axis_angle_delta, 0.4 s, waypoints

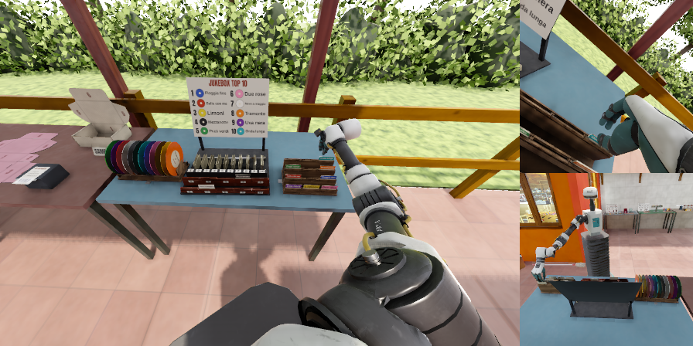R 496 -683 157, 6 -5 -100, 84 -53 7, 12, tips 15 33 124, 24 61 125, 7 61 125, -10 40 66, -21 39 60. Base. Head -32 43. Camera 77 -52 680, 60 -38 -70, -52 -85 1

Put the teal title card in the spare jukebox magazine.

position: 0.1 0.6 0.4; rotation: -0.99 0.00 0.17 0.4; gripper: 1.3; thumb: 0.0 0.0 0.0; index: 0.0 0.1 0.0; middle: 0.0 0.0 0.0; ring: 0.0 0.0 0.0; little: 0.1 0.0 0.0
base: -0.2 -1.4 -1.4
